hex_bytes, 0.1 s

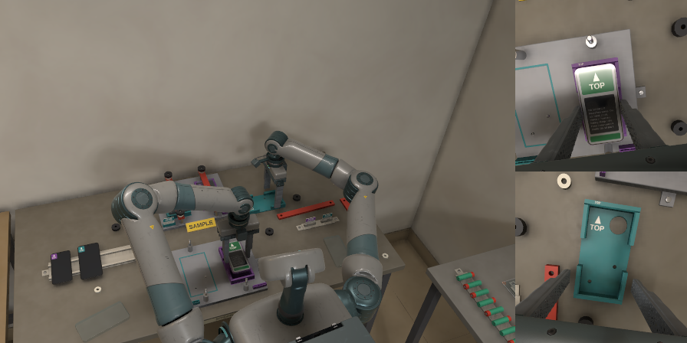R 122 1342 1428, 0 100 0, -34 0 94, 105. L -6 1313 1091, -1 100 -1, 94 1 33, 64. Base. Camera 1379, 3 65 76, 100 -5 0

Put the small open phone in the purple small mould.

8008008008008008002E4801800806800800800902800800800
